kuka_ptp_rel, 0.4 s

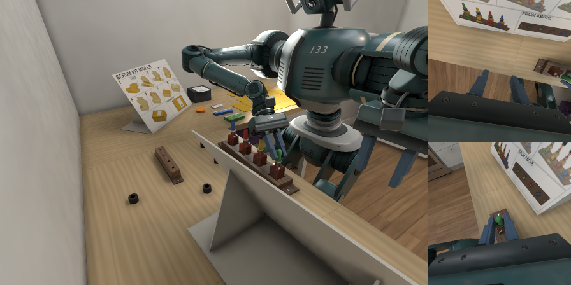R joints 92 18 -107 128 -135 40 -128, 295 120 103, 14 71 -69, 98 -18 2, 20. L joints 93 91 -74 132 103 -104 42, 292 362 194, 1 0 -100, 0 -100 0, 47. Torso joints 362. Base. Camera 708 501 454, -41 -77 -49, -87 49 -4

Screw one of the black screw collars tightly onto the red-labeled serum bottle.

R: PTP_REL {A1 1.75, A2 -0.05, A3 0.22, A4 0.44, A5 1.35, A6 -0.28, A7 0.45}
R: GRIP(27.0)
L: PTP_REL {A1 0.25, A2 -0.08, A3 0.24, A4 -0.06, A5 0.30, A6 -0.36, A7 0.10}
SET_torso({t1 -2.0})
